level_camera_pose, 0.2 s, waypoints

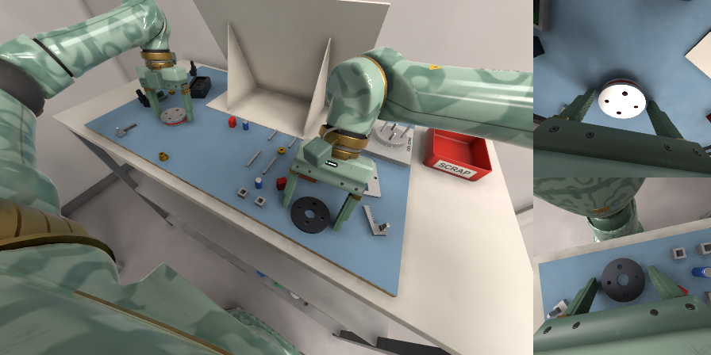R 83 298 154, -20 90 -39, -88 0 48, 88. L -272 298 468, -4 97 -24, 98 -1 -18, 90. Base. Head 30 52. Camera 326, 0 79 62, 100 0 0
R521575288480590461412500548088 L432574367496597476598499482090 B500500500 E500500

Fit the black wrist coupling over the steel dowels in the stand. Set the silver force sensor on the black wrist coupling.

R521575289480590461412500548069 L432574367496597476598499482064
